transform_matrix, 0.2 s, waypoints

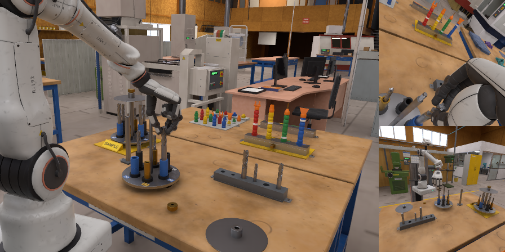R 561 -87 223, 3 -3 -100, 70 -71 4, 9, tips 21 51 176, 34 81 178, 9 80 178, -14 61 80, -31 60 73. Base. Camera -402 -498 539, 91 30 -28, 32 -95 3
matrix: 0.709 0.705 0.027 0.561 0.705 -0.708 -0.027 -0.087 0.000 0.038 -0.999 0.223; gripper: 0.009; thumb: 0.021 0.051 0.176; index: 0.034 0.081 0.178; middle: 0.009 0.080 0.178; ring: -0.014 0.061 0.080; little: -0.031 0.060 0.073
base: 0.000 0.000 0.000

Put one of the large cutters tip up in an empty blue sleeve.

matrix: 0.708 0.706 0.021 0.560 0.706 -0.707 -0.031 -0.087 -0.007 0.036 -0.999 0.215; gripper: 0.000; thumb: 0.024 0.072 0.169; index: 0.032 0.070 0.174; middle: 0.008 0.069 0.172; ring: -0.014 0.062 0.079; little: -0.030 0.059 0.073
